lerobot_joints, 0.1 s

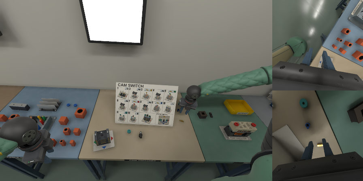R joints 69 97 -107 127 -113 58 -84, 400 -566 943, 0 1 -100, -87 -49 0, 31. L joints 97 52 -112 120 -95 74 -52, 649 220 1101, 0 0 -100, 87 -50 0, 33. Torso joints 874. Base. Camera 274 112 1681, 49 -54 -69, -70 -71 5
{"right_j1.pos": 68.8, "right_j2.pos": 97.4, "right_j3.pos": -106.9, "right_j4.pos": 127.2, "right_j5.pos": -112.7, "right_j6.pos": 58.4, "right_j7.pos": -83.9, "right_grip.pos": 28, "left_j1.pos": 97.2, "left_j2.pos": 52.5, "left_j3.pos": -111.9, "left_j4.pos": 120.3, "left_j5.pos": -94.6, "left_j6.pos": 73.8, "left_j7.pos": -52.2, "left_grip.pos": 30, "t1.pos": 874.0, "forward.pos": 0.0, "left.pos": 0.0, "turn_left.pos": 0.0}

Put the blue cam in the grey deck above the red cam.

{"right_j1.pos": 68.9, "right_j2.pos": 95.4, "right_j3.pos": -104.8, "right_j4.pos": 121.9, "right_j5.pos": -109.5, "right_j6.pos": 58.9, "right_j7.pos": -89.6, "right_grip.pos": 28, "left_j1.pos": 97.3, "left_j2.pos": 52.7, "left_j3.pos": -111.9, "left_j4.pos": 120.6, "left_j5.pos": -94.7, "left_j6.pos": 73.8, "left_j7.pos": -52.1, "left_grip.pos": 30, "t1.pos": 874.0, "forward.pos": 0.0, "left.pos": 0.0, "turn_left.pos": 0.0}
